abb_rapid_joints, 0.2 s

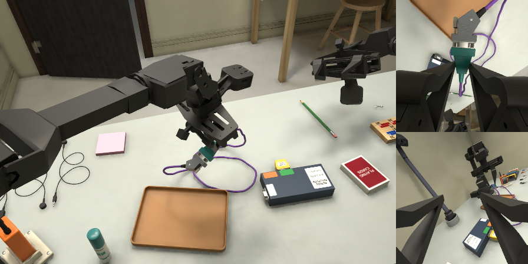R joints 22 34 88 91 109 83, 374 -135 222, -61 77 18, 68 63 -39, 56. L joints 52 0 103 3 64 -16, 300 151 164, 10 -21 -97, 92 40 1, 20. Camera -162 262 650, 71 -13 -69, -22 -97 -5
T_ROB_R: MoveAbsJ [22.1,34.1,87.7,90.8,109.3,83.1], vmax, fine, tool0;
T_ROB_R: g_MoveTo 56.4;
T_ROB_L: MoveAbsJ [51.5,0.1,102.5,3.4,64.2,-16.5], vmax, fine, tool0;
T_ROB_L: g_MoveTo 20.4;

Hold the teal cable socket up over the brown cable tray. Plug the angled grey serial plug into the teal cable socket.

T_ROB_R: MoveAbsJ [22.1,34.1,87.8,90.8,109.3,83.1], vmax, fine, tool0;
T_ROB_L: MoveAbsJ [53.3,0.2,104.8,0.2,66.8,-18.4], vmax, fine, tool0;
T_ROB_L: g_MoveTo 10.4;
